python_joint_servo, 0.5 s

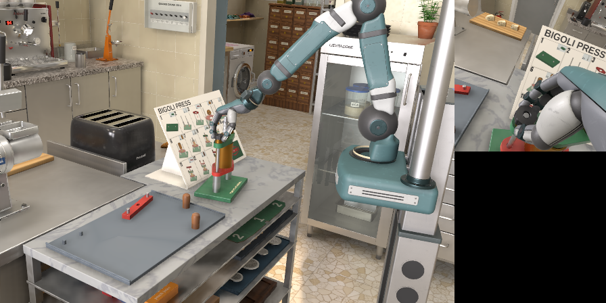R joints -2 7 132 -1 34, 539 48 212, 15 34 -93, 91 -41 0, 20, tips 13 29 124, 25 64 125, 6 64 124. Torso joints 708. Base. Camera 110 1444 670, 26 -91 -33, -95 -29 6
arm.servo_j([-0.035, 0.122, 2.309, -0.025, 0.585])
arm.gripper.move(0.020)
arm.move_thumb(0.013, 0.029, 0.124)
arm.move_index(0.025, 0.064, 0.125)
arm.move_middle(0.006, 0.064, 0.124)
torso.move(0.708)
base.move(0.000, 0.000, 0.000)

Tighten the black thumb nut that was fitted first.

arm.servo_j([-0.033, 0.120, 2.309, -0.026, 0.588])
arm.gripper.move(0.025)
arm.move_thumb(0.015, 0.025, 0.124)
arm.move_index(0.025, 0.067, 0.126)
arm.move_middle(0.006, 0.067, 0.124)
